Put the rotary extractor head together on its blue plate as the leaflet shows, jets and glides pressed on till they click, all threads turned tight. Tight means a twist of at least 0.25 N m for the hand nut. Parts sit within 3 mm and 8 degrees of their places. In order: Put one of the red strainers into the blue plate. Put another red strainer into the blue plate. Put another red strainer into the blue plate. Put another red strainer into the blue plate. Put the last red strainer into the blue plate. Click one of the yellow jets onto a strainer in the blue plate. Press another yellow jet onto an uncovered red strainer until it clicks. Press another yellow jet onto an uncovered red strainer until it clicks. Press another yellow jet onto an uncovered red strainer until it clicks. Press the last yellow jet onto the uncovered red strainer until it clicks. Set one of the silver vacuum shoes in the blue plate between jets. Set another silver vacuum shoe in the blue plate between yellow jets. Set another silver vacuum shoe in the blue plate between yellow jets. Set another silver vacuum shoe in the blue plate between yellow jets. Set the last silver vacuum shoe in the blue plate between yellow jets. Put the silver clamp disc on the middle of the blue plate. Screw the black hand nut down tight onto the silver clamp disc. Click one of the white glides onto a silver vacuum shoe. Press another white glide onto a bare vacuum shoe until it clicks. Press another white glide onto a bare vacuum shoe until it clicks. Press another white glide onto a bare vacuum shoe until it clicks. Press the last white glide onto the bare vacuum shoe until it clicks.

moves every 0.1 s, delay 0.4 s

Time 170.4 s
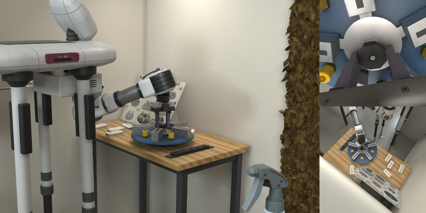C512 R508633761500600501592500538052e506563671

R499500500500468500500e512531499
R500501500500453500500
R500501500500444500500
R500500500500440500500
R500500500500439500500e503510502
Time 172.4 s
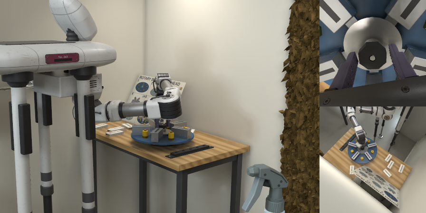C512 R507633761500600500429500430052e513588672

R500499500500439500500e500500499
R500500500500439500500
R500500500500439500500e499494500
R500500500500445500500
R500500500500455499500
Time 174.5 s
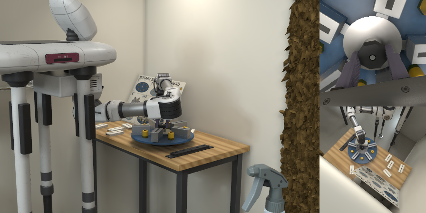C512 R507633761499600501591501459040e513588671

R500501500500561500500e495480497
R500501500500561500500
R500501500500562500500
R500501499500562500500
R500501499500562500500
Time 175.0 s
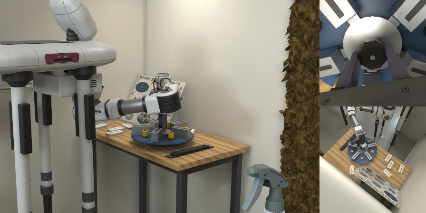C512 R507633761500600500511500401040e512580671

R500501499500562500500
R500501499500562500500e499497499
R500501499500561500500
R500501499500561500500e501504499
R499501499500562500500e500501499
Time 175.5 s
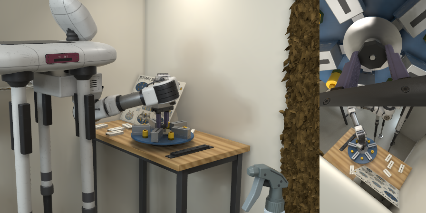C512 R507633762500600500416500446040e508570671

R499501499500562500500e501503499
R499501499500561500500e501502499
R499501499500558500500
R499501499500545500500e500501499
R499501499500530500500e503510499
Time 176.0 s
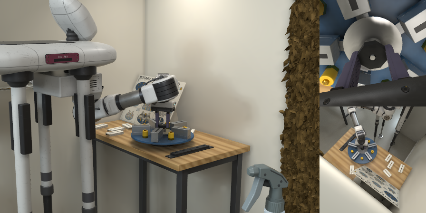C512 R508633762500600500415500552040e509570671

R499501499500521500500
R499501499500519500500
R499501499500519500500
R499501499500519500500
R499501499500519500500
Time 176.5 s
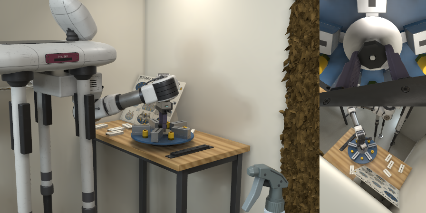C512 R508633761499600500479500598040e509571671

R498501499500519500500e499498500
R499501500500515500500
R500500500500499500500
hold
hold
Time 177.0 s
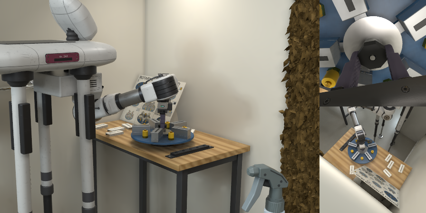C512 R508633761500600500513500599040e508568671

hold
hold
R500500500500507500500e502505500
R500500500500513500500e504511499
R500500500500512500500
hold
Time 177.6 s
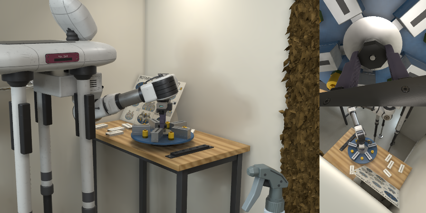C512 R508633761500600500516500599040e508569671

hold
R500500500500502500510
R500500500500502500508
hold
hold
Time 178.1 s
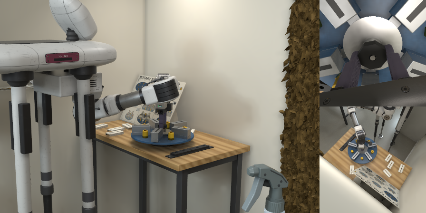C512 R508633761500600500528500596040e509571670

R500498500
R500488500
R498477502500500500500
R490476508500497500500
R480481517500494500500
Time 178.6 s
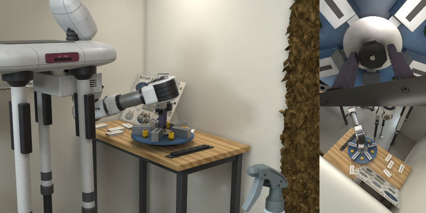C512 R508633761500600500529500596048e509571670

R469490528500488500500
R460497536500483500500e508499542
R455503539500479500500e508502548
R454506539500477500500e506504551
R455507538500475500500
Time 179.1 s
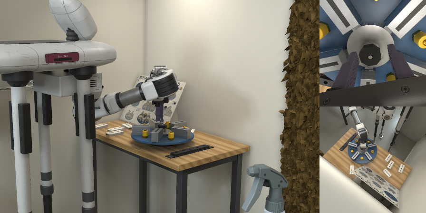C512 R500623768500600500520500598048e509566677

R455509538500474501500
R455511539501473501500
R455513539501474501500
R456514538501475500500
R457516537500477500500
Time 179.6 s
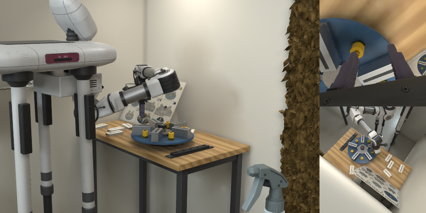C512 R476626788500600500478500598048e511568705

R458519536500481500500
R461521534501485500500e483517547
R470522525501491500500e487516534
R481520516501496501500
R492513508
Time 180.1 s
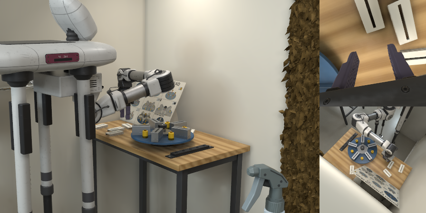C512 R453634808499600499439500579048e505573734

hold
hold
hold
hold
R501510501500498500500
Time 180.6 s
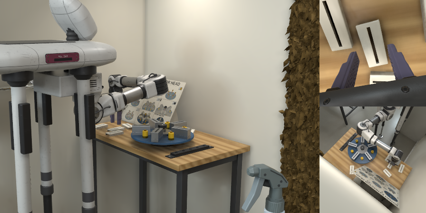C512 R444642816499600500432499574048e501578745

R501520502500497500500
R501524501
R500522500
R500513500
R500505500
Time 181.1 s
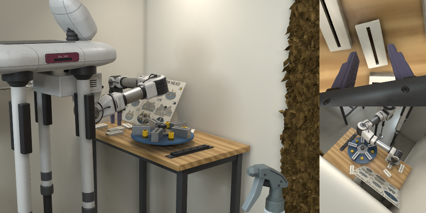C512 R444646816499600500431499572048e501580745

hold
hold
R500500500500500500460
R500500500500500500460
R500500500500500500460
hold
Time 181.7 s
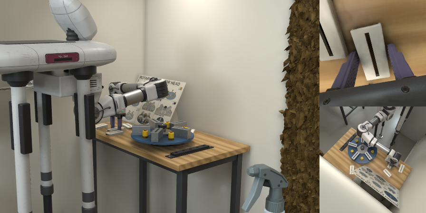C512 R444652816499600500431499572048e501583746

hold
R500500500500500500490
R500497500500500500490
R500486500500500500490
R503473499
R512464490500504499500
R523462481500509499500
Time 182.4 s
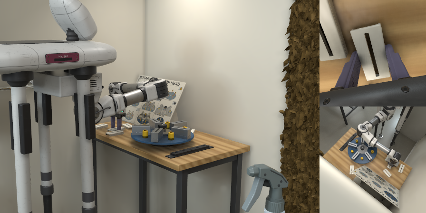C512 R444652816499600500431499572040e501583746

R534466472500514500500
R540473467501518500500
R543479463501521500500
R544483462500522499500e514491445
R545486462500524500500
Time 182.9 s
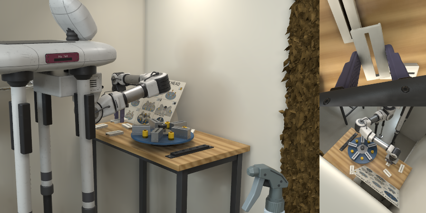C512 R453635810500600501439499580040e505573734

R546488463501525500500
R546489463501526500500e505500444
R546490462501526500500e505512448
R546492462501526500500e502513448
R546493462502525500500e496506449
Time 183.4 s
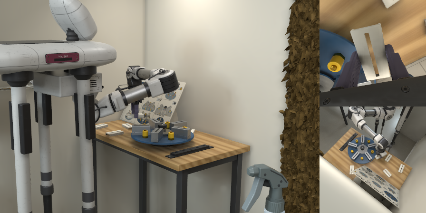C512 R477626790501600503477497597040e512568704

R546494462502524500500e492502451
R547496462501523500500
R547499462501521500500
R547500462501519500500
R545503462501515500500
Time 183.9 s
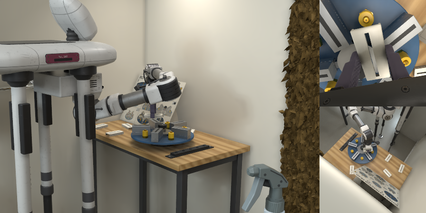C512 R501621770502600506523494597040e511572677

R541508465501511500500
R530513475501506500500
R518516486
R507512494
hold
